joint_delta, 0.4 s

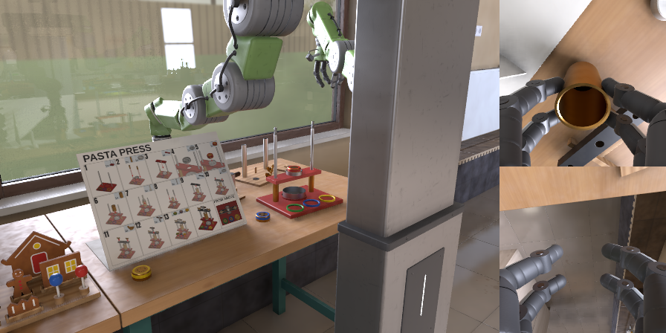R joints 29 27 66 31 96 158 80, 534 -512 378, -2 -27 -96, 100 -8 0, 39, tips 18 -28 147, 18 27 147, -18 27 146, -18 -27 146. L joints -3 26 35 26 33 -104 -104, 623 169 75, 0 0 -100, 76 65 0, 36, tips 19 26 146, 18 -26 146, -18 -26 146, -18 26 146. Torso joints 822. Base. Camera -515 693 509, 76 -58 -28, -61 -79 -2

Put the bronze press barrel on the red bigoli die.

R501499501501500500499499t500500500i500500500m500500501r500500500 L491492530500514470523485t500485495i500521493m500520494r500480493 B500500500
